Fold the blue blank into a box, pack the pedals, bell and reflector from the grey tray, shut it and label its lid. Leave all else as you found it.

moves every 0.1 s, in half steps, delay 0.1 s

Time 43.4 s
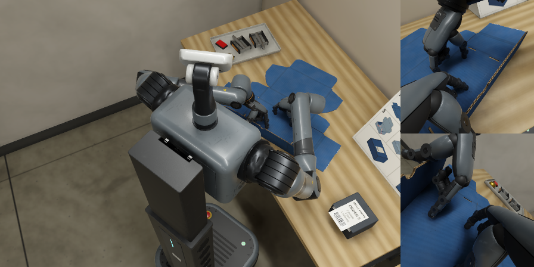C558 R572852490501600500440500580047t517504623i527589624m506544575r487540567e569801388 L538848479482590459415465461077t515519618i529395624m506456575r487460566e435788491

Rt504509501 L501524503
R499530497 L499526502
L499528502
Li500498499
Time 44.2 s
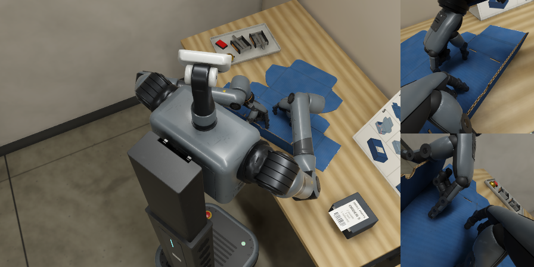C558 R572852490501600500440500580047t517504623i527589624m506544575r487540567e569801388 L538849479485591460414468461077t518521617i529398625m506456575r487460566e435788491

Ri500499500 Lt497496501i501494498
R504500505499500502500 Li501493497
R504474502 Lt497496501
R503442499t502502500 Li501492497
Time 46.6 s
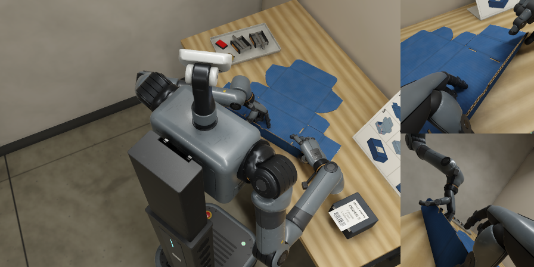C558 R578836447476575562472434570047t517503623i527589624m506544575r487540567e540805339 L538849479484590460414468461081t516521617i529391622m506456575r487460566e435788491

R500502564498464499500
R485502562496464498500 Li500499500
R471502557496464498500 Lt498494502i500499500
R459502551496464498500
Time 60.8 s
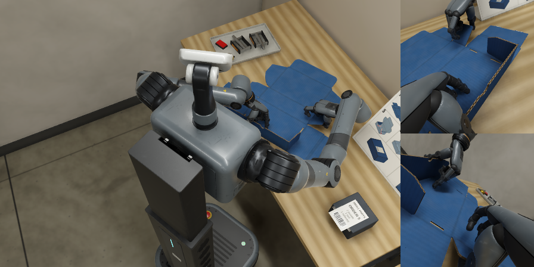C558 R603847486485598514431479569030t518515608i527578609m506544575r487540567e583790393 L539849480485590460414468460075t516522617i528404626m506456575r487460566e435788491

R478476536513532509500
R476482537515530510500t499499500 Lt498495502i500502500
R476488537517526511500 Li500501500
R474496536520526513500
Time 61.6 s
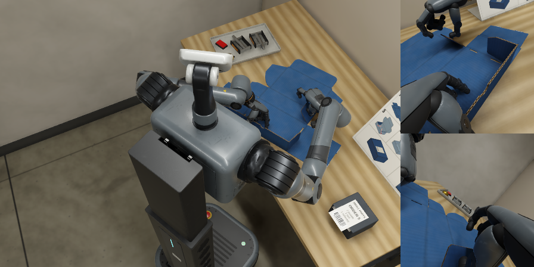C558 R592840501483589543468454583031t517514608i527578609m506544575r487540567e569802385 L539849480485591460414468460074t516521617i528404626m506456575r487460566e435788491

R481532522507504504500 Li500501501
R498508508502500501500 Li500503501
R517468486493488496500 Li500503501
R532434470483476493500 Li500503501
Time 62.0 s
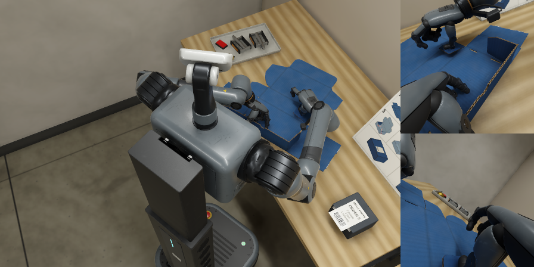C558 R587845506482585550473447580030t517515608i527578609m506544575r487540567e566803387 L539849480485590460414468460074t516521617i528404626m506456575r487460566e435788491

R546430457478470490500 Li500504501
R554446447477468488500
R555462436479470489500
R549474426481472490500
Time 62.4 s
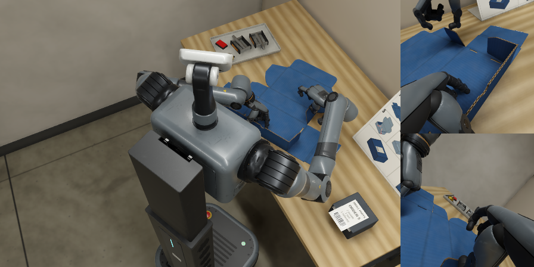C558 R595832496480592534454461579030t517515608i527578609m506544575r487540567e578797384 L539849480485591460414468460074t516521617i528404626m506456575r487460566e435788491

R529492409484474491500
R509506396489478492500
R500516391490480493500
R502520392491482495500
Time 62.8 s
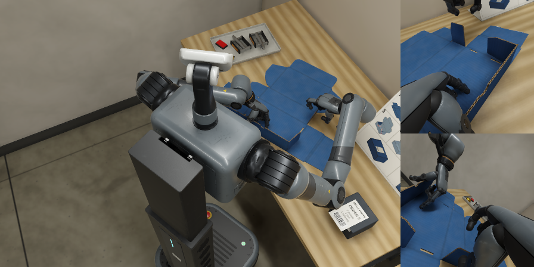C558 R601829477483596521437473573030t518515608i527578609m506544575r487540567e584793375 L539849480485590460414468460074t516521617i528404626m506456575r487460566e435788491

R517534398493484496500
R532546406493486496500
R547556416494486499500
R553564427496488500500
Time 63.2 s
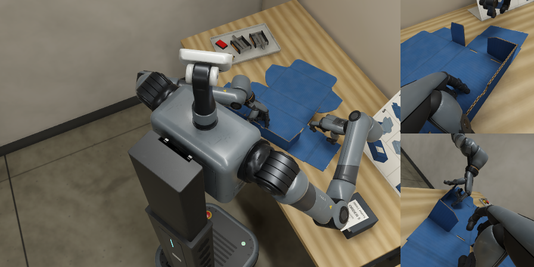C558 R603835454485598515428479566030t518515608i527578609m506544575r487540567e584793360 L539849480485591460414468460074t516521617i528404626m506456575r487460566e435788491

R540572451
R523572474498496499500
R509548491
R504518500 Li500503501
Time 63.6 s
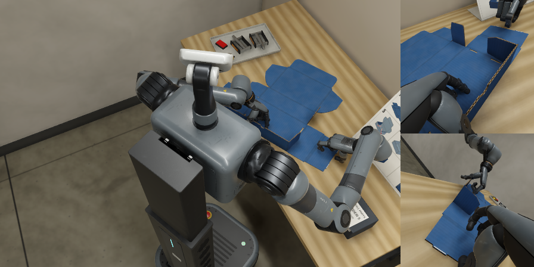C558 R611849442484598512424480562030t518515608i527578609m506544575r487540567e584793358 L539849480485591460414468460074t516521617i528404626m506456575r487460566e435788491

hold
hold
Li500502500
Li500501500
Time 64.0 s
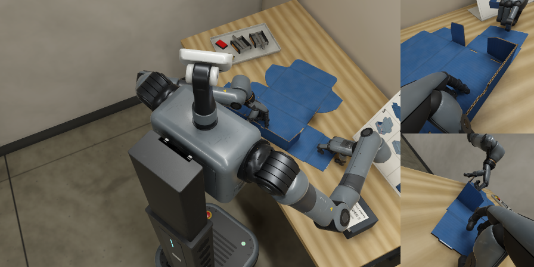C558 R611851442485598512424480562030t518515608i527578609m506544575r487540567e584793359 L539849480485591460414468460074t516521617i528404626m506456575r487460566e435788491

hold
Li500500499
Li500500499
R503504504
R503508504 Lt499496502i500501501
R503510504 Li500502501
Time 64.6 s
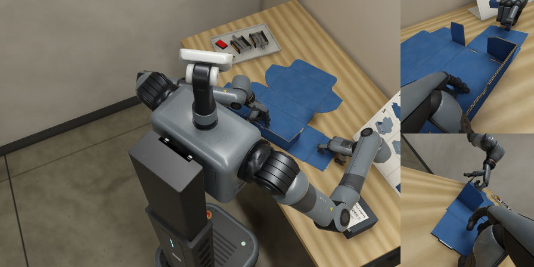C558 R611851442485598512424480562030t518515608i527578609m506544575r487540567e584793359 L539849480485590460414468460075t516521617i528403625m506456575r487460566e435788491

R503512504 Li500503501
R503512504
R501512503 Li500503501
R502512501
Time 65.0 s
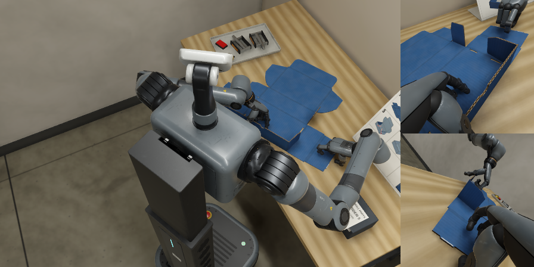C558 R611853442485598512424480562030t518515608i527578609m506544575r487540567e584793359 L539849480485591460414468460074t516521618i528404626m506456575r487460566e435788491

R502512501
R501502503
Rt500499500
Li500502500
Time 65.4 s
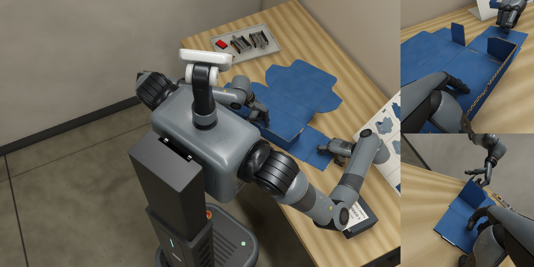C558 R611854442485598512424481562029t518515608i527578609m506544575r487540567e584793360 L539849480485591460414469460075t516521617i528404626m506456575r487460566e435788491

hold
Li500501500
Li500501500
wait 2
R501502507
R499502511
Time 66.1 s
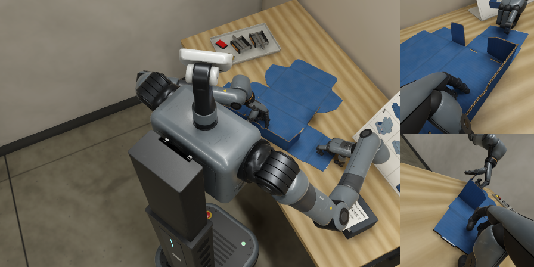C558 R611854442485598512424480562030t518515608i527578609m506544575r487540567e584793360 L539849480485591460414468460076t516522617i528404626m506456575r487460566e435788491

R497502510500502500500 Li500502501
R495502509
R495502509 Lt498494502i500503501
R495502509 Li500502500
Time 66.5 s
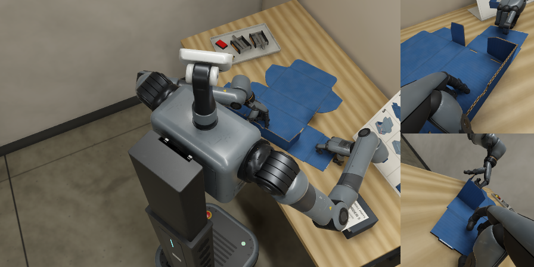C558 R610854443485598512424481562030t518515608i527578609m506544575r487540567e583794360 L539849480485591460414468460075t516522617i528404626m506456575r487460566e435788491

R495504509
R495504509 Li500501500
R494502511 Lt498494502
R504502502
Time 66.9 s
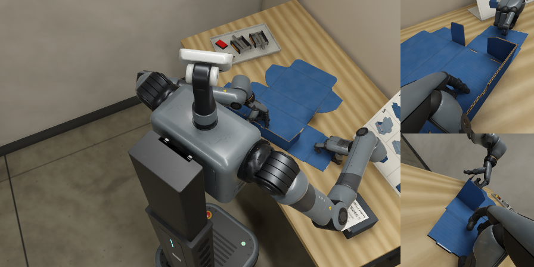C558 R609854444485598512424481563030t518514608i527578609m506544575r487540567e583794360 L539849480485591460414468460076t516522617i528404626m506456575r487460566e435788491

Rt499501500
hold
hold
Lt499494503
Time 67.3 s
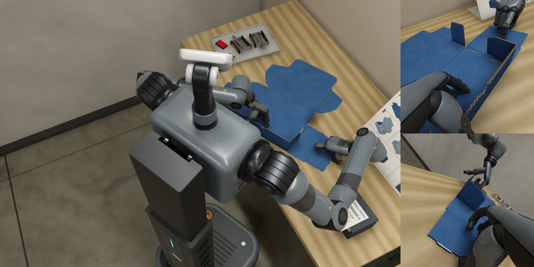C558 R609854444485598512424480562030t517515608i527578609m506544575r487540567e583794360 L539848480485590460414468460076t516523616i528403626m506456575r487460566e435788491

hold
R500502504
R495502509 Li500501500
R492502511
R493500510
R493498508t500502499
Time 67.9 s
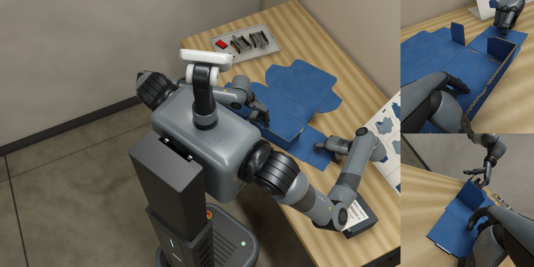C558 R609854445485598512424481563032t517513609i527578609m506544575r487540567e583794360 L539848480485591460414468460075t516521617i528404626m506456575r487460566e435788491

R495492509t501503498
R495484509
R493476510t501504498
R489472512
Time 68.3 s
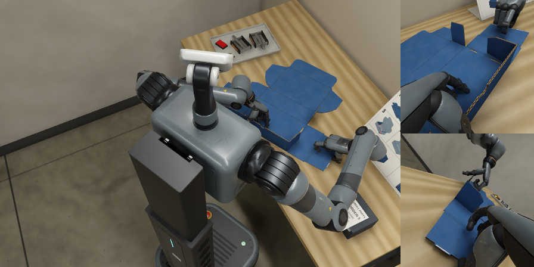C558 R609851445485598512425481563032t517512609i527578609m506544575r487540567e583794359 L539849480485590460414468460075t516522617i528404626m506456575r487460566e435788491

R485472515t500504498 Li500502501
R483474516
R482476517t500504497
R478478520t500504498 Lt500495502i500501500
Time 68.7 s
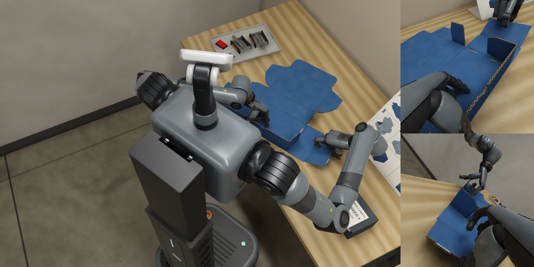C558 R607845446486598512424481563031t517514608i527578609m506544575r487540567e584793358 L539848480485591460414468460075t516522617i528404626m506456575r487460566e435788491

R477482522
R480490521 Li500499500
R485498515 Li500499500
Lt499495502
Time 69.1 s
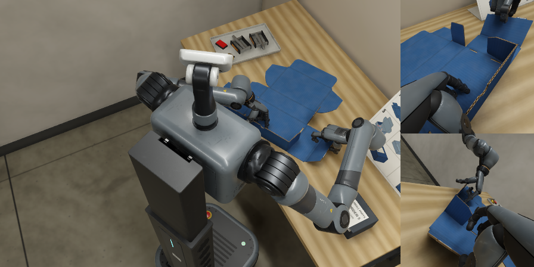C558 R604839449486598512424481563028t518517607i527578609m506544575r487540567e584793358 L539848480485591460414468460076t516522617i528404626m506456575r487460566e435788491

Rt499500499 Li500499499
Rt500499500 Li500498499
Li500497499
R497512505t499498500
